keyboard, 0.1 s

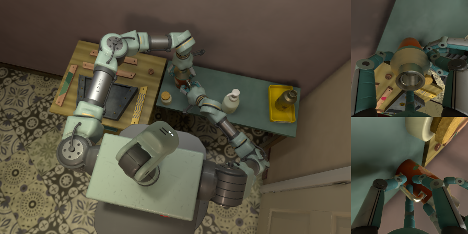R 41 1177 541, -39 60 70, -23 -80 56, 15, tips 0 -16 146, 13 8 147, -14 8 147. L 18 1113 598, 0 100 0, 75 0 -66, 77, tips 0 48 146, 40 -23 146, -41 -21 146. Base. Camera 1238, -1 95 31, 100 1 0

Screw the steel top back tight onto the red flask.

L> e2 x15
